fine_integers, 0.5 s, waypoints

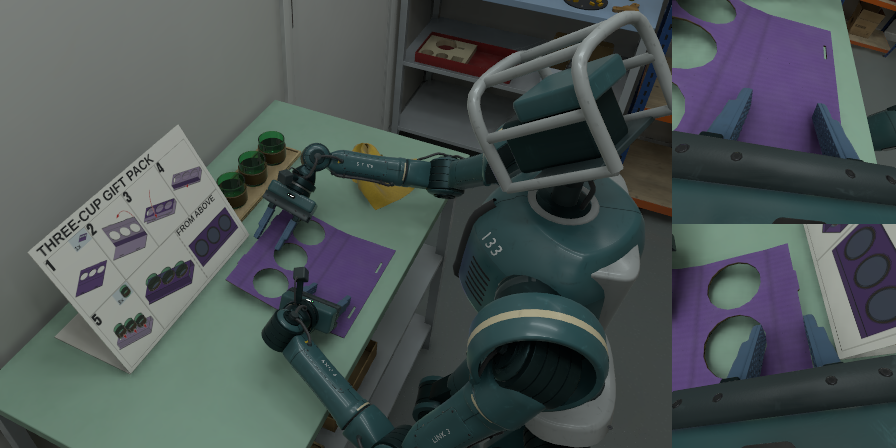R 560 -196 895, 34 73 -59, 94 -23 26, 43. L 401 -91 867, -22 -86 -46, -97 25 0, 68. Base. Camera 206 772 1914, 15 -71 -69, -98 -21 0
56005,-19587,89550,-18872,-16842,-11749,4284,40074,-9141,86677,13218,-17033,7997,6767,0,0,0

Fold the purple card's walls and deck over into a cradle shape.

54178,-18935,93460,-17989,-19214,-15055,3322,39934,-8874,84924,13502,-17311,7665,6767,4,2,0
